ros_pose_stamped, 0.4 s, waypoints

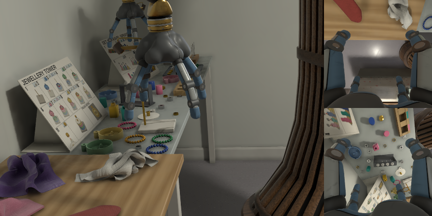R 643 -452 278, 0 0 -100, 0 100 0, 195, tips 0 -110 179, 109 0 179, 0 109 179, -109 0 179. L 708 569 259, 0 0 -100, 38 -92 0, 195, tips 0 110 179, 110 0 179, 0 -110 179, -110 0 179. Base. Camera 911 1607 566, -17 -94 -29, -97 20 -9
right_pose: {position: {x: 0.6431, y: -0.4517, z: 0.2776}, orientation: {x: 0.000, y: -1.000, z: 0.000, w: 0.001}}
right_gripper: {position: 0.1954}
right_thumb: {thumb_x: 0.0000, thumb_y: -0.1096, thumb_z: 0.1789}
right_index: {index_x: 0.1094, index_y: 0.0000, index_z: 0.1790}
right_middle: {middle_x: 0.0000, middle_y: 0.1094, middle_z: 0.1790}
right_ring: {ring_x: -0.1094, ring_y: 0.0000, ring_z: 0.1790}
left_pose: {position: {x: 0.7076, y: 0.5686, z: 0.2593}, orientation: {x: 0.981, y: 0.196, z: 0.000, w: 0.000}}
left_gripper: {position: 0.1954}
left_thumb: {thumb_x: 0.0000, thumb_y: 0.1098, thumb_z: 0.1788}
left_index: {index_x: 0.1098, index_y: 0.0000, index_z: 0.1788}
left_middle: {middle_x: 0.0000, middle_y: -0.1098, middle_z: 0.1788}
left_ring: {ring_x: -0.1098, ring_y: 0.0000, ring_z: 0.1788}
base: {forward: 0.0000, left: 0.0000, turn_left: 0.000}

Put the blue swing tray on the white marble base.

right_pose: {position: {x: 0.6425, y: -0.4510, z: 0.2783}, orientation: {x: 0.000, y: -1.000, z: 0.000, w: 0.001}}
left_pose: {position: {x: 0.7072, y: 0.5691, z: 0.2590}, orientation: {x: 0.981, y: 0.196, z: -0.001, w: 0.000}}
base: {forward: 0.0778, left: 0.0588, turn_left: -0.125}
